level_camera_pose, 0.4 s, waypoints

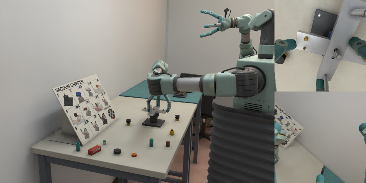R 388 -22 1557, -100 7 6, 5 -12 99, 142, tips 0 -82 147, 71 41 147, -71 41 147. L 129 452 1435, 0 100 -1, -89 0 -45, 104, tips 0 63 147, 47 -27 147, -54 -31 147. Base. Camera 538, 0 24 97, 100 -1 0
R597494639400507506505488599142t500500500i500500500m500500500 L532613609500600499411500455104t500500500i500500500m500500500 B500500500

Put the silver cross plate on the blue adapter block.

L532613609500600499410499456126t500509500i513493500m491495500
